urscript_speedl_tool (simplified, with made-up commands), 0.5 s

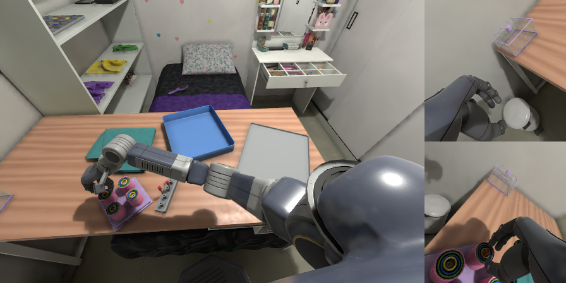R -386 560 263, -8 100 -5, -100 -8 -2, 23, tips 15 28 124, 24 66 125, 6 66 126, -10 41 65, -22 40 58. L -579 499 -19, 0 100 0, 98 0 -19, 29, tips 14 -25 124, 24 -69 125, 6 -69 125, -10 -40 66, -21 -39 60. Base. Head -26 49. Camera 665, 0 75 66, 100 0 0

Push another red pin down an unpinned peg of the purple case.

right: speedl(in_tool([-0.022, -0.193, -0.035, 0.08, -0.05, 0.09]), a=5)
right: rq_move(193)
right: set_thumb([0.000, 0.000, 0.000])
right: set_index([0.000, 0.000, 0.000])
right: set_middle([0.000, 0.000, 0.000])
right: set_ring([0.000, 0.000, 0.000])
right: set_little([0.001, -0.002, 0.000])
left: speedl(in_tool([0.000, 0.001, 0.000, 0.00, 0.00, 0.00]), a=5)
left: rq_move(178)
left: set_thumb([0.000, 0.000, 0.000])
left: set_index([0.000, 0.000, 0.000])
left: set_middle([0.000, 0.000, 0.000])
left: set_ring([0.000, 0.000, 0.000])
left: set_little([0.000, 0.000, 0.000])
set_base([0.000, 0.000, 0.000])
set_head([0.00, 0.00])
